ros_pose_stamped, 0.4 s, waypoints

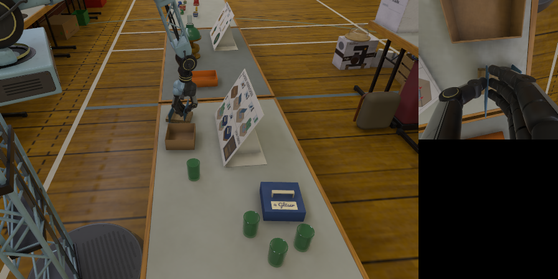R 671 276 86, -5 11 -99, -81 57 11, 0, tips 0 -13 174, 30 8 177, 0 8 178, -30 8 177. Base. Camera 208 -919 893, 35 70 -62, 89 -46 -1
pose: {position: {x: 0.6707, y: 0.2760, z: 0.0855}, orientation: {x: -0.459, y: 0.886, z: 0.063, w: 0.003}}
gripper: {position: 0.0000}
thumb: {thumb_x: 0.0000, thumb_y: -0.0129, thumb_z: 0.1743}
index: {index_x: 0.0303, index_y: 0.0078, index_z: 0.1773}
middle: {middle_x: 0.0000, middle_y: 0.0082, middle_z: 0.1777}
ring: {ring_x: -0.0303, ring_y: 0.0082, ring_z: 0.1774}
base: {forward: 0.0000, left: 0.0000, turn_left: 0.000}

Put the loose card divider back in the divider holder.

pose: {position: {x: 0.6707, y: 0.2773, z: 0.0835}, orientation: {x: -0.459, y: 0.886, z: 0.063, w: 0.005}}
gripper: {position: 0.0008}
thumb: {thumb_x: 0.0000, thumb_y: -0.0046, thumb_z: 0.1711}
index: {index_x: 0.0303, index_y: 0.0003, index_z: 0.1737}
middle: {middle_x: 0.0000, middle_y: 0.0007, middle_z: 0.1746}
ring: {ring_x: -0.0303, ring_y: 0.0024, ring_z: 0.1753}
base: {forward: -0.0004, left: 0.0000, turn_left: 0.000}
